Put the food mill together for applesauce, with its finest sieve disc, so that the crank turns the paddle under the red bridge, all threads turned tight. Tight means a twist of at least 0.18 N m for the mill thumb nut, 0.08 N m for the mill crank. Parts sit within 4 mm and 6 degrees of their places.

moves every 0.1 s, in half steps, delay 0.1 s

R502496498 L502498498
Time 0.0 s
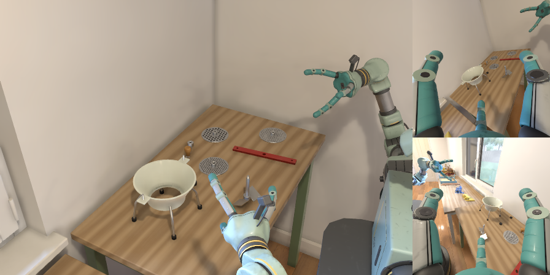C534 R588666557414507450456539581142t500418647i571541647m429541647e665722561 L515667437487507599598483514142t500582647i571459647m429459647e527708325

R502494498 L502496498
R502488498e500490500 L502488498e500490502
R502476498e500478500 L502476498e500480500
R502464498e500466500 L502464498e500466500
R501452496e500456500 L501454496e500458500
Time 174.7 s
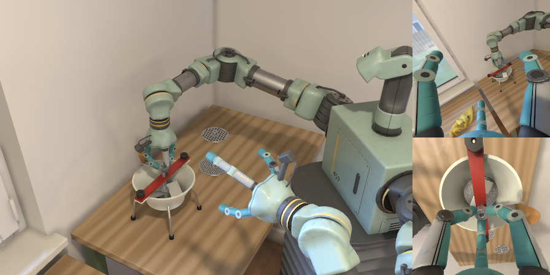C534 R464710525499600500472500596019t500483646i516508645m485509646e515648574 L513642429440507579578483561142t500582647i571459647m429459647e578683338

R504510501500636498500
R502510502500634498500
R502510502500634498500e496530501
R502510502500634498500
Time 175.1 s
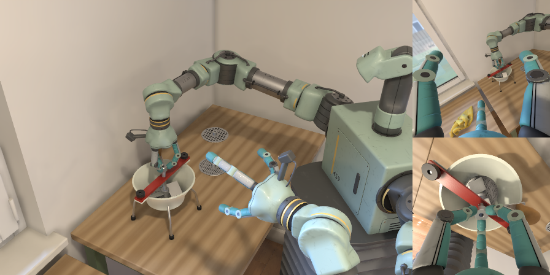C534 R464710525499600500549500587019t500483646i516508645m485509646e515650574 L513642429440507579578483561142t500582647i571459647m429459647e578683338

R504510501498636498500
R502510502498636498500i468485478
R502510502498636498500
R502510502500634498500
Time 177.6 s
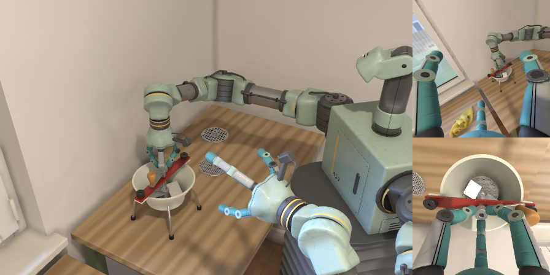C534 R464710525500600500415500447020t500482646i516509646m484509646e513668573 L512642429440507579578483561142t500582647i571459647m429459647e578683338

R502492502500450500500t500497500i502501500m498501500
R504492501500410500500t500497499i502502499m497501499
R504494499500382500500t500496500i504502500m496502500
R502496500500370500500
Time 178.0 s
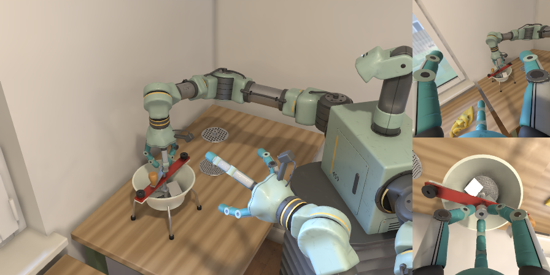C534 R464709525500600500437500422027t500478646i519511645m481510646e513666574 L512642429440507579578483561142t500582647i571459647m429459647e578683338

R502498500500368500500t500497501m498502501
R500498502500368500500i501501501
R502498502500368500500
R502498502500366500500e502486500
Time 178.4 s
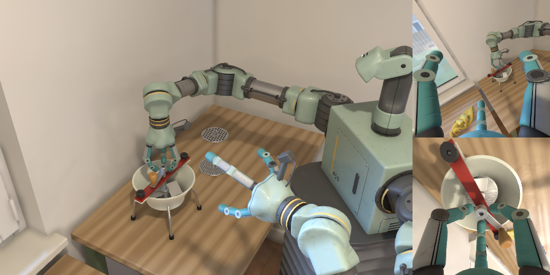C534 R464709525500600500509500400034t500475647i522513646m478512647e514661574 L512642429440507579578483561142t500582647i571459647m429459647e578683338

R504496501500366500500
R502496500500366500500
R502496500500368500500
R502498500498368500500
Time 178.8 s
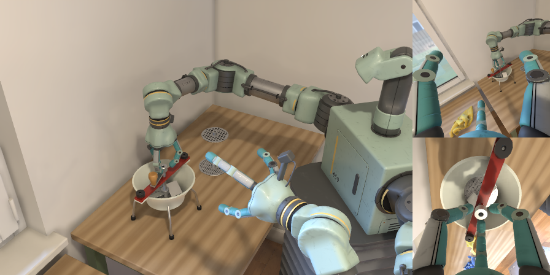C534 R464709525500600500577500437034t500475647i522513647m478513647e514658575 L512642429440507579578483561142t500582647i571459647m429459647e578683338

R502498500498366500500
R502498502500366500500
R502496502500366500500
R502498500500368500500
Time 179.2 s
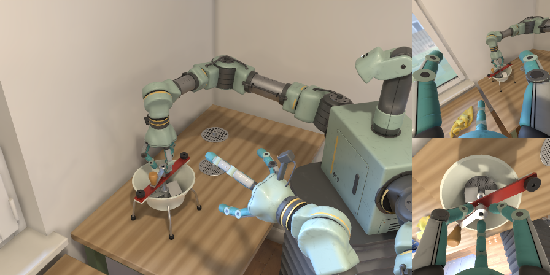C534 R464709525501600500599499510034t500475647i522513647m478513647e515655575 L512642429440507579578483561142t500582647i571459647m429459647e577683338

R502498500500368500500
R502498500500366500500
R504496501500366500500
R504496499498366500500
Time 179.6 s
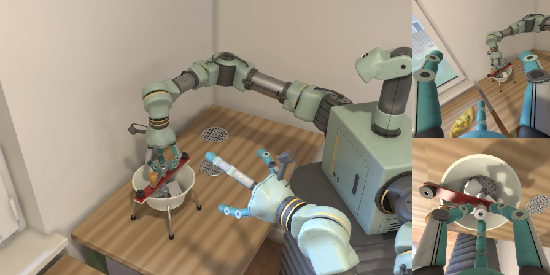C534 R464710525501600500563499577034t500475647i522513647m478513647e515651574 L512642429440507579578483561142t500582647i571459647m429459647e577683338

R504496499498366500500
R502498500498366500500
R502498502500368500500
R502498502500368502500
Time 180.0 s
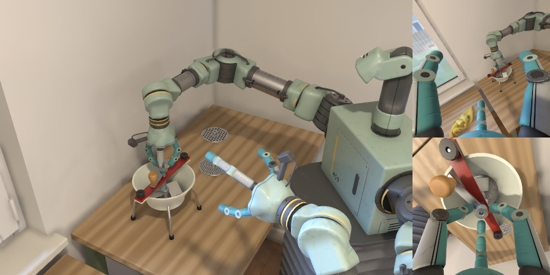C534 R464709525501600500490500599034t500475647i522513647m478513647e515648574 L512642429440507579578483561142t500582647i571459647m429459647e578683338

R502496500500368500500
R502496500500366500500
R502498500500366500500
R502498502500374500500
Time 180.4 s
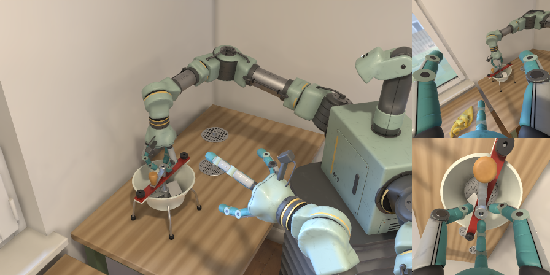C534 R464709525500600500423500563034t500475647i522513647m478513647e516646573 L512642429440507579578483561142t500582647i571459647m429459647e578683338

R502498502500410500500
R504498501500452500500
R502498500
hold
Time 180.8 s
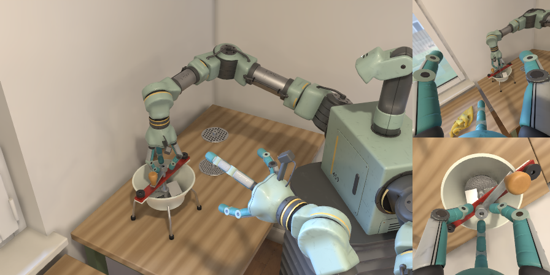C534 R464709525500600500402500519034t500475647i522513647m478513647e516644573 L512642429440507579578483561142t500582647i571459647m429459647e578683338

hold
hold
R502498502t500504500i496498500m504497500
R502500502t500505500i496497500m505497500
R502502502t500505500i496497500m505497500
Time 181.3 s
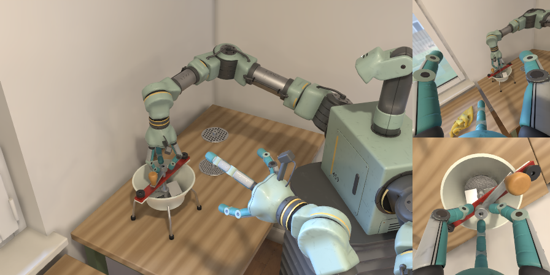C534 R464709525500600500402500518030t500477647i520512647m480511647e516644573 L512642429440507579578483561142t500582647i571459647m429459647e578683338

Rt500505500i496497500m505497500
Rt500505500i495497500m505497500
R504500501t500500499i498499500m501500500
R504506501500504500500t500510495i487493493m513492492
R502510502500514500500t500520489i476486484m525486483
